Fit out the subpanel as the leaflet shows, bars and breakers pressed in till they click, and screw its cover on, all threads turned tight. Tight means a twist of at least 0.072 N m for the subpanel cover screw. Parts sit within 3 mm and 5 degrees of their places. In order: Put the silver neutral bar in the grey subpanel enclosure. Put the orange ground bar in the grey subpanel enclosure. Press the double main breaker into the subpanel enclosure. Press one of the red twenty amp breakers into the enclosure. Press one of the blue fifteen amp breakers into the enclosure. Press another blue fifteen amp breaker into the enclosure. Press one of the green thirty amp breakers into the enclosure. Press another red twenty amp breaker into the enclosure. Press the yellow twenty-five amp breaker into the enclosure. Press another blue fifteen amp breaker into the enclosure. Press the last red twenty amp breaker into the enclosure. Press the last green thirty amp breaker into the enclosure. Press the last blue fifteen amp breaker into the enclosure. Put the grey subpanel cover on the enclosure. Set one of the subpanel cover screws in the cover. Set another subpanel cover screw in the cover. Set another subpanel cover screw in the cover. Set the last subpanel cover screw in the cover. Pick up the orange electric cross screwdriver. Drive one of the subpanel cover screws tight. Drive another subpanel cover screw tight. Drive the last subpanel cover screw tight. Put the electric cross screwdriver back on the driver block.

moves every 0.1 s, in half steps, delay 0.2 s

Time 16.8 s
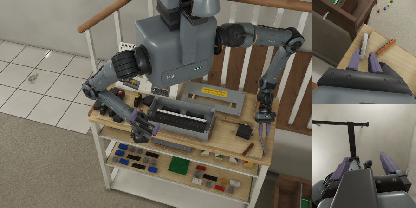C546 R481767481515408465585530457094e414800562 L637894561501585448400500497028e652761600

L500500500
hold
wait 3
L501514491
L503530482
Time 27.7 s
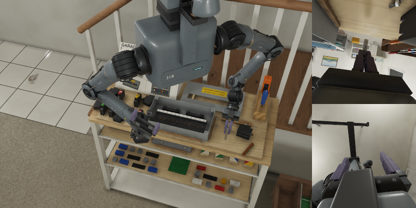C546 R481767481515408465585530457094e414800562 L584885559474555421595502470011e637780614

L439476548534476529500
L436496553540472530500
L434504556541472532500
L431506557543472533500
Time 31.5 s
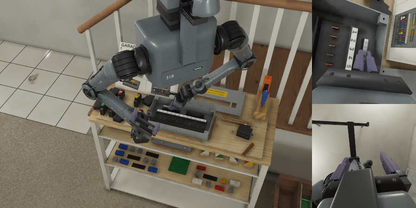C546 R481767481515408465585530457094e414800562 L509900621458586528531485594011e606803619

hold
L500504497
hold
L500506497493500503500
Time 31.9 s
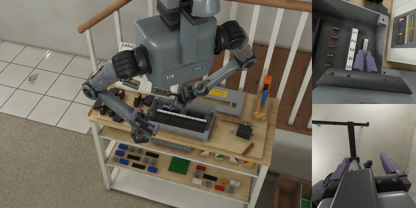C546 R481767482515408465585530457094e414800562 L508901621453584528532486594011e607803618

L501506498485500504500
L501506498482500505500
L503506500484500506500
L501504498490500503500
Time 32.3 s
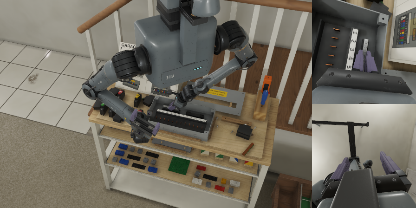C546 R481767482515408465585530457094e414800562 L509901621451584521532495595011e609802620

hold
hold
L498510499498498499500
L497518500
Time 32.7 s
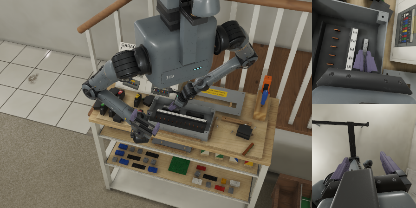C546 R481767481515408465585530457094e414800562 L509902621450585518532499595011e609801620

L497520500498500499500
hold
hold
hold
hold
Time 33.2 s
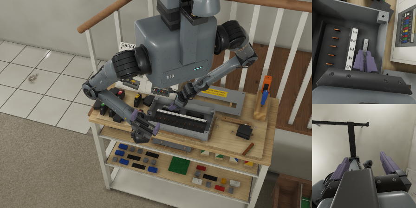C546 R481767482515408465585530457094e414800562 L509902621450585517531500595011e608801620

L497516500
L497512500500500497511
hold
L499512502500500500500
hold
L498506506
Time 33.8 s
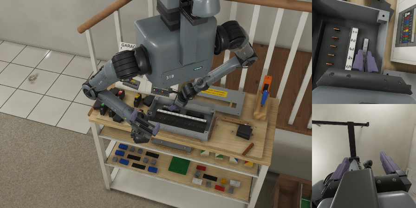C546 R481767481515408465585530457094e414800562 L509902621449585516531500595022e608801620

L499486504e508498499
L500456503500502500507e523486502
L508428496497504500500e536470508
L519416491494506501500e544462511
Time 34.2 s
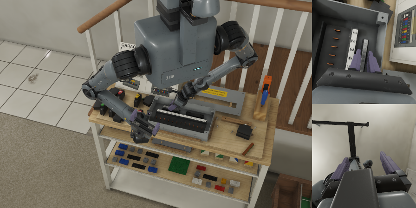C546 R481767481515408465585530457094e414800562 L508900621450585517532500595028e609801620

L535430478487514501500e550464501
L554452465478524499500e554464489
L577478449470534498500e561462479
L595496437463540496500e564458472
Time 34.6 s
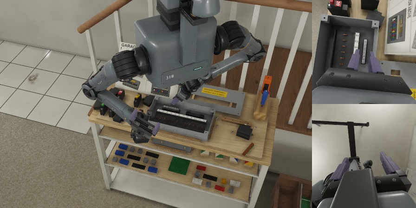C546 R481767481515408465585530457094e414800562 L516883617451586514542509590028e622792621

L604502431461542497500
L604502431461544497500
L604502431461544497500
L603502430461544497500
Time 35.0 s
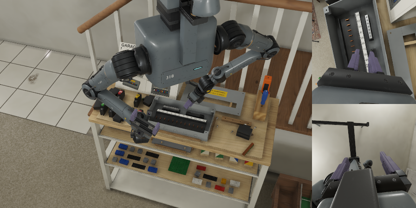C546 R481767481515408465585530457094e414800562 L539882602457590503569531566028e636781615

L603502430461544497500
L602500432462544495500
L603500433462544491500
L604502431465544487500
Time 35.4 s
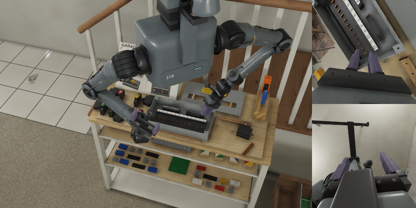C546 R481767481515408465585530457094e414800562 L562882587458590490586543527028e646768610

L604502431464544485500
L604500431464544485500
L604500431465544483500
L603500430465544483500
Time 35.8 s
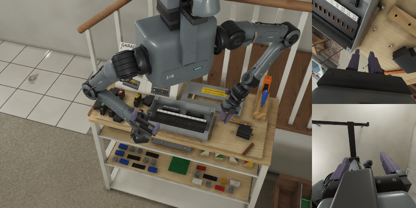C546 R481767481515408465585530457094e414800562 L582882574462591480593536490028e650760609

L603502430465544483500
L600506434465542483500
L587526442469538485500
L572548450474532489500
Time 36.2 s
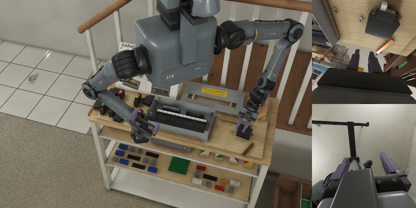C546 R481767481515408465585530457094e414800562 L608883557465588467584514448028e652753607

L543556469483520493500
L523548484492508494500
L508528496
hold
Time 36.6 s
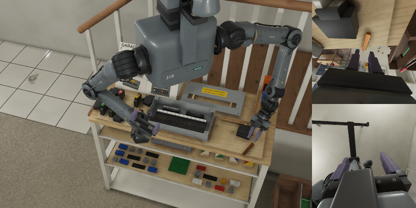C546 R481767481515408465585530457094e414800562 L619893550465585461575500434028e650763604

L502500501500500500500
hold
hold
hold
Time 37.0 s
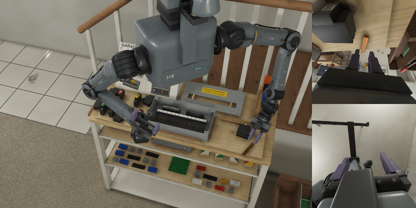C546 R481767481515408465585530457094e414800562 L619894550465585461575500433028e650764604

hold
L495514494
L488530486
L481538482e492538480
L483540483501500498500
L487536484
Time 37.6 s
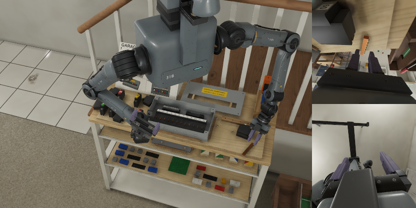C546 R481767481515408465585530457094e414800562 L617899548465585461575500433028e649769601

L488528489
L495514494
L500504497
hold
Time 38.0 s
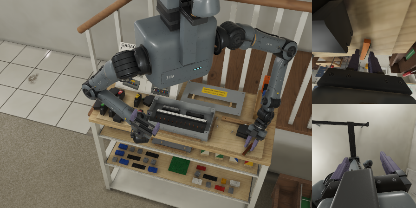C546 R481767481515408465585530457094e414800562 L615906545465585461575500433028e647775599

hold
L499500502500500500472
hold
L500500500
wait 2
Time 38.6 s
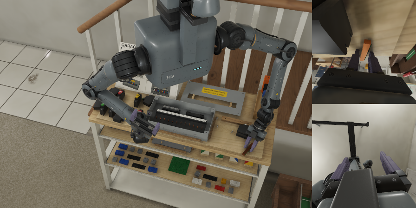C546 R481767481515408465585530457094e414800562 L615906545465585461575500433028e647775599

hold
hold
hold
L497474500503498502500
L495450504509494504500
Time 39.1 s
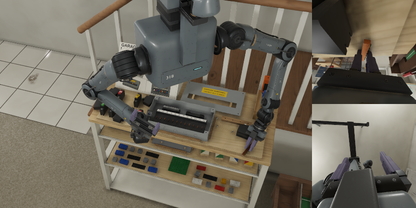C546 R481767481515408465585530457094e414800562 L615906544465585461575500433017e647775598

L491442506522482511500
L480446511532470520500
L475462512538464522500
L475480514540464523500
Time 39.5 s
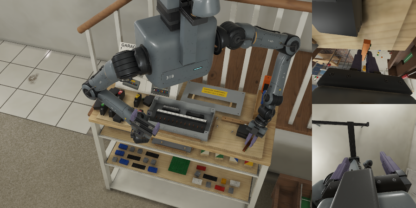C546 R481767481515408465585530457094e414800562 L612894546463588470582516445017e650766600

L474492513542464524500
L474498513542464524500
L473498510541464522500
L472498512543464523500
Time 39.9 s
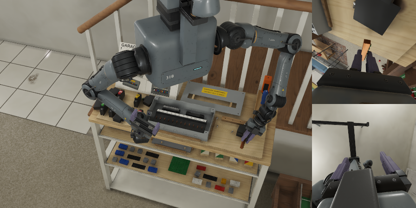C546 R481767481515408465585530457094e414800562 L607892549455588484588541475017e651766599

L474498513544464521500
L475498512545464517500
L474498513547466513500
L475498514548468512500
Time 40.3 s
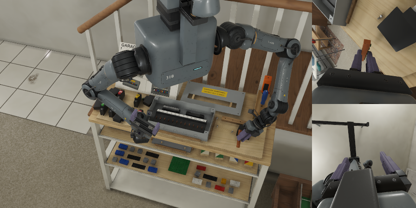C546 R481767481515408465585530457094e414800562 L600891552442582499580557521017e649773594

L476496513549468510500
L475496512552468510500
L476496510553470508500
L476496510551472507500e487528466
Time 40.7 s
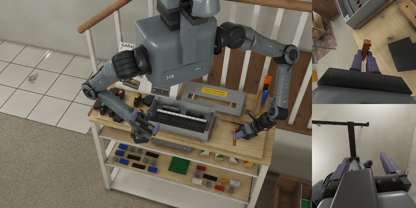C546 R481767481515408465585530457094e414800562 L595891555434574513565547560017e647779589

L478496511550470508500e486526468
L478496511550470508500
L476496510549472507500
L477498508544474507500
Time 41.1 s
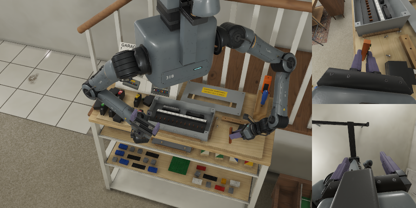C546 R481767481515408465585530457094e414800562 L589890557425562524546521586017e643786583

L484516506531482505500
L492532504518490503500
L497534500
L500524500
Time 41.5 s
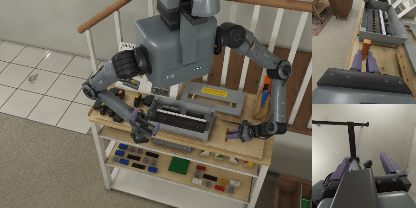C546 R481767481515408465585530457094e414800562 L586892558420553527533501595017e640791579

L502512501
hold
hold
L500504500500500497517
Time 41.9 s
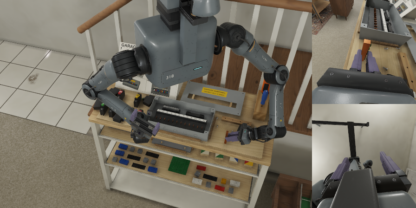C546 R481767481515408465585530457094e414800562 L586896558419552527532500595017e636795575

hold
hold
L500504500500500500500
hold
hold
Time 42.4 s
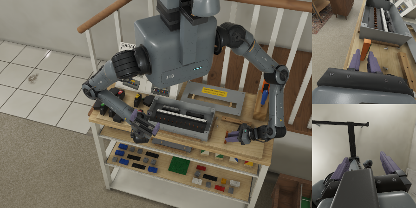C546 R481767481515408465585530457094e414800562 L586897558419552527532500595035e636795575

L506496499
L518484495498500499500
L531466490494502498496
L529440493485504497500
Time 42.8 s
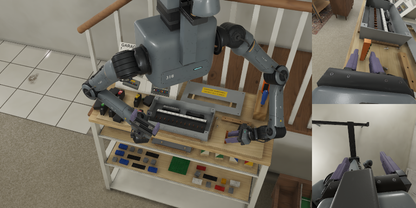C546 R481767481515408465585530457094e414800562 L586896558419552527532500595034e637794575

L518418498475506497500
L508402506466510496500
L500398507460512494500
L496416509453512494500
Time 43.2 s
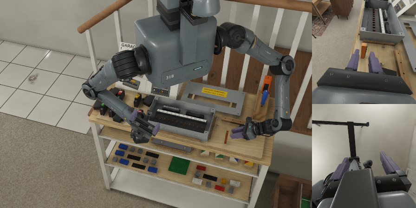C546 R481767481515408465585530457094e414800562 L592881557422558522536513593030e647779589

L494440508447514495500
L494468508447516495500
L494488508447514492500
L495498511446514494500
